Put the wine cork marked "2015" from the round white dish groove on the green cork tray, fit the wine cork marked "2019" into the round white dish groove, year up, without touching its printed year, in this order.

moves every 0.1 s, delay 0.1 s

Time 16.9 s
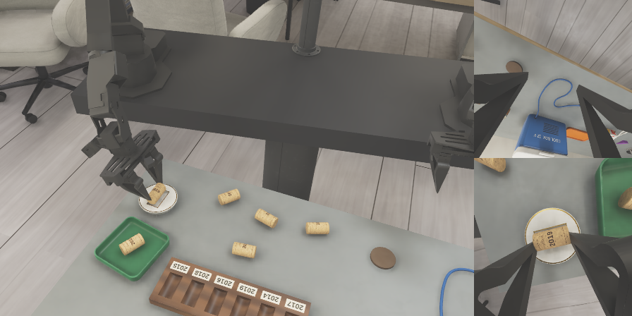C543 R456663396534593485459500409043 L604640374493598483598503481066

R501509501
hold
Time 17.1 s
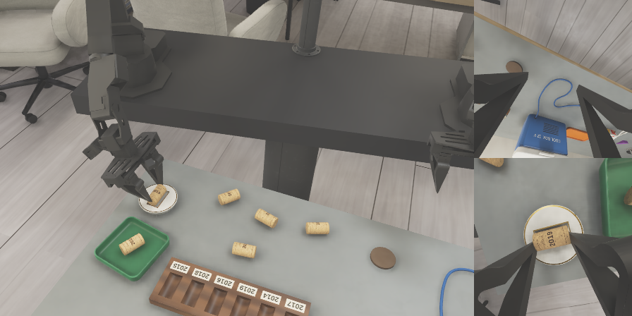C543 R456665396534593485459500409043 L604640374493598483598503481066

hold
hold
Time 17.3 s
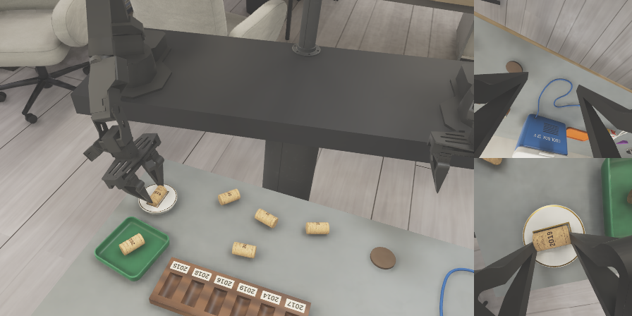C543 R457666396534593484458500409043 L604640374493598483598503481066

R501492496498500500500
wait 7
R501492496498500500511
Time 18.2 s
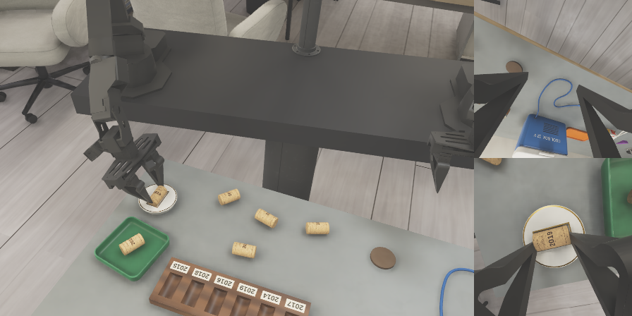C543 R457666396534593485458500409043 L604640374493598483598503481066

hold
hold
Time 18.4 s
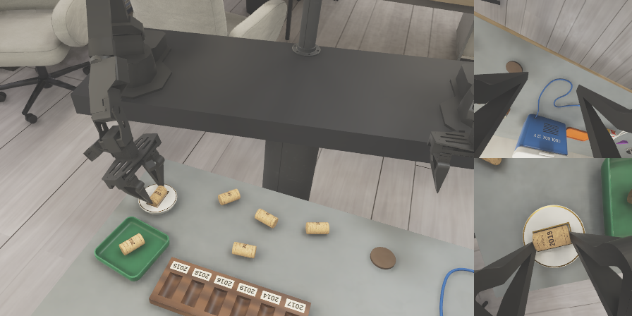C543 R457666396534593485458500409053 L604640374493598482598503481066

hold
hold
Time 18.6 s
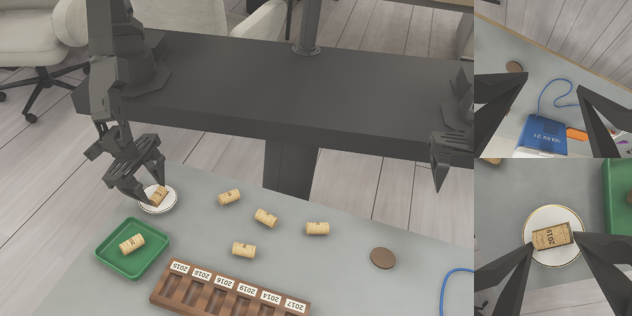C543 R456666396534593485458500409054 L604640374493598482598503481066

R500483494
R499468492495500499500
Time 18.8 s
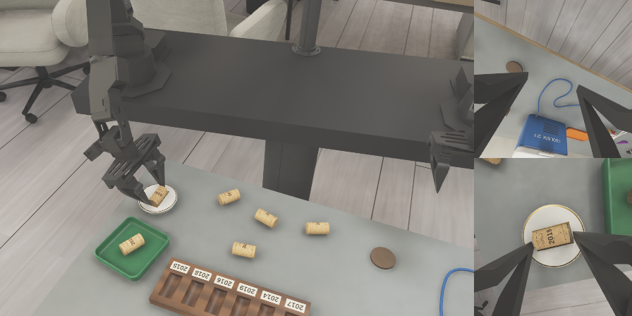C543 R456666396534593485458500409054 L604640374493598482598503481066

R498454493494500499500
R497441495492500499507
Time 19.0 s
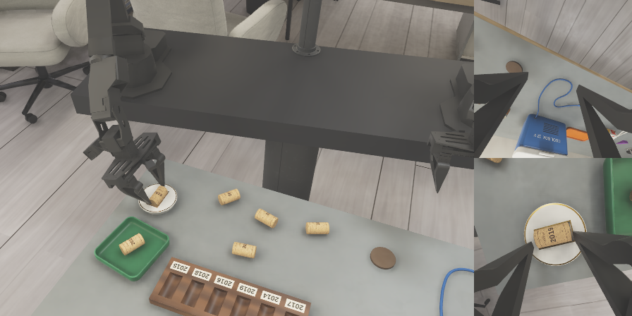C543 R456665397534593486459501409054 L604640374493598482598503481066

R496434503493500499500
R495430513495499499508
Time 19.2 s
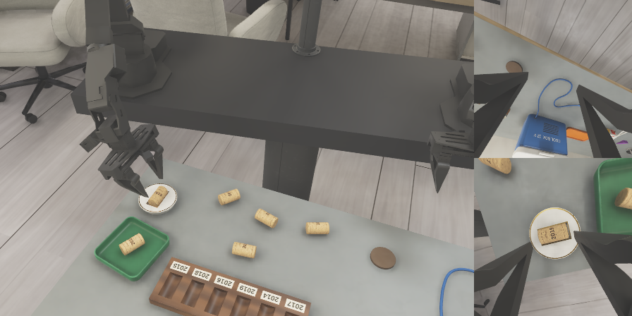C543 R456658397534593484459500409061 L604640374493598482598503481066

R495432521
R495435522
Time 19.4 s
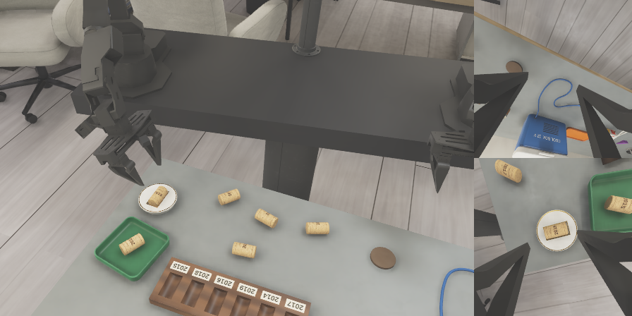C543 R455647400535592484459499409064 L604640374493598482598503481066

R496444518
R497454513
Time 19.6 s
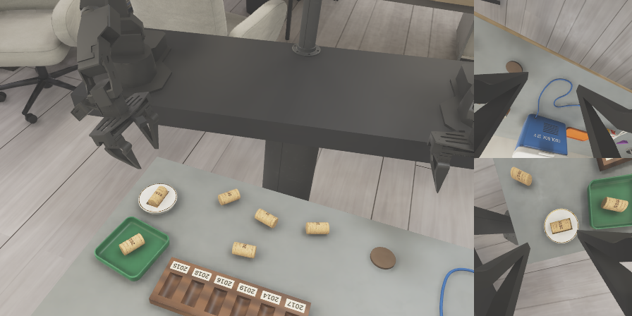C543 R455641403535592484459499409064 L604640374493598482598503481066

R498465508
hold
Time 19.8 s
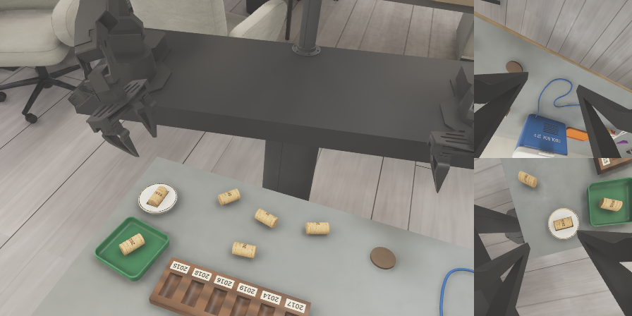C543 R454636405535592484460499409064 L604640374493598482598503481066

R499481501
hold
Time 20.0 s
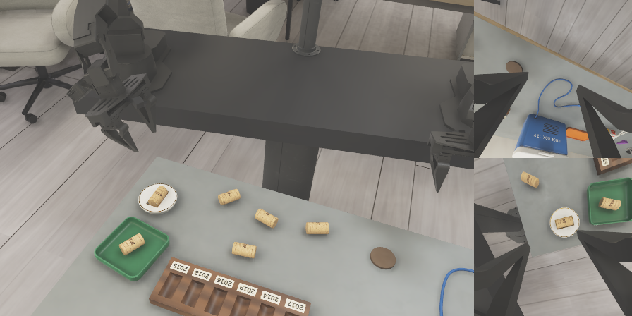C543 R454634406535592484460499409064 L604640374493598482598503481066

hold
hold
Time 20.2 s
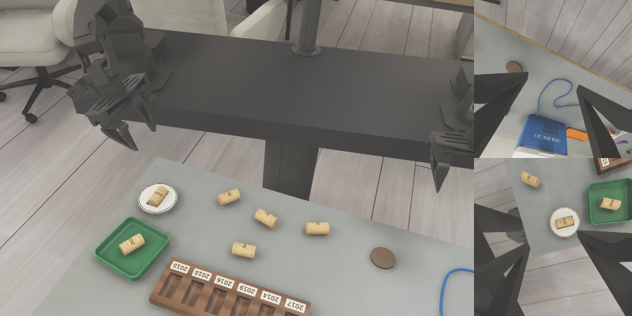C543 R454634406535592484460499409064 L604640374493598482598503481066

hold
hold
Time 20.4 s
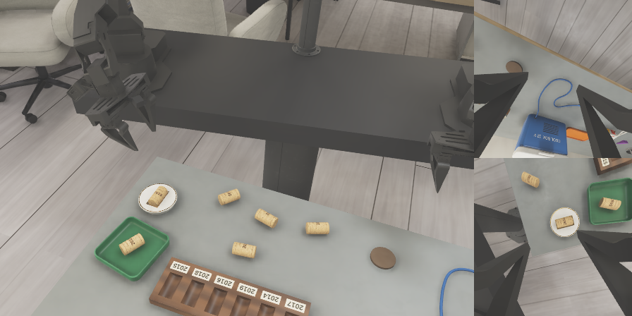C543 R454634406535592484460499409064 L604640374493598482598503481066

hold
hold
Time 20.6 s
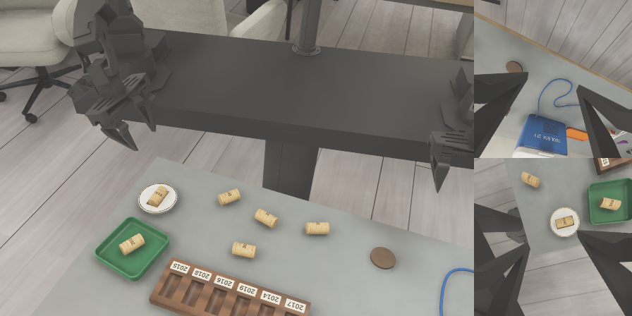C543 R454634406535592484460499409064 L604640374493598482598503481066

hold
hold
